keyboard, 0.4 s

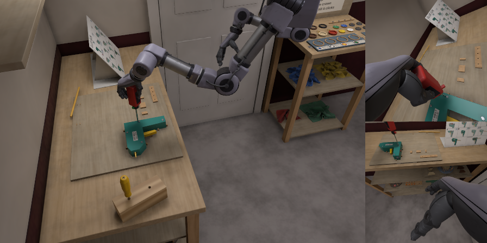R 220 796 1312, 26 82 -51, -91 38 16, 96, tips 15 -12 123, 26 105 124, 5 106 125, -16 106 122, -40 102 103. L -241 768 1009, 1 100 3, 85 1 -53, 35, tips 16 -23 124, 23 -72 125, 5 -72 125, -12 -66 122, -32 -66 109. Base. Camera 1846, -2 68 73, 100 4 0

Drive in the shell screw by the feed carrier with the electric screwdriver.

L> f2 x15
